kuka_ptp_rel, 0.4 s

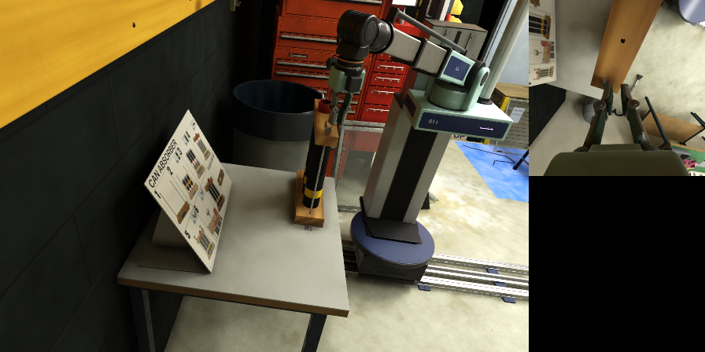R joints 41 105 164 163 0 -105 114, 620 -501 356, 0 0 -100, -42 91 0, 13. Torso joints 629. Camera 1521 -625 731, -84 -5 -54, -12 99 9

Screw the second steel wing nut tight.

PTP_REL {A1 -0.11, A2 0.05, A3 -1.8, A4 -1.9, A5 -0.04, A6 0.03, A7 0.10}
GRIP(0.0)
